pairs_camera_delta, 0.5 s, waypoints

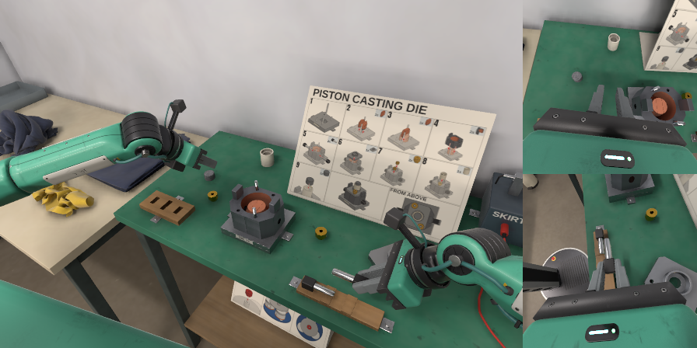R 190 201 612, -49 42 76, 52 -55 65, 19. L -137 -32 833, 49 22 84, 77 34 -54, 23. Base. Camera 622, -9 -79 -61

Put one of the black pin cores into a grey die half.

R: position x=-89 y=-73 z=+142 rotation rx=-0.2 ry=+0.2 rz=+0.3 grip=-19 | L: position x=+0 y=+0 z=+1 grip=+1 | base forward=+0 left=+0 turn_left=+0.0
